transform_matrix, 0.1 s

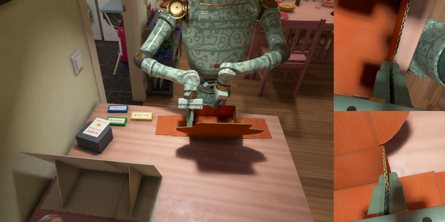R 538 -226 67, 58 -8 -81, -13 -99 1, 3. L 419 -77 70, -7 -14 -99, -99 13 6, 2. Base. Camera 1371 -395 826, -78 6 -63, 8 100 -1
right matrix: 0.801 -0.128 0.585 0.538 -0.097 -0.992 -0.084 -0.226 0.591 0.011 -0.807 0.067; gripper: 0.003
left matrix: -0.117 -0.990 -0.075 0.419 -0.982 0.127 -0.139 -0.077 0.147 0.057 -0.988 0.070; gripper: 0.002
base: 0.000 0.000 0.000

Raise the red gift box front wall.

right matrix: 0.734 -0.104 0.671 0.517 -0.067 -0.994 -0.081 -0.220 0.676 0.015 -0.737 0.049; gripper: 0.000
left matrix: -0.102 -0.992 -0.070 0.422 -0.985 0.111 -0.135 -0.076 0.141 0.056 -0.988 0.064; gripper: 0.000
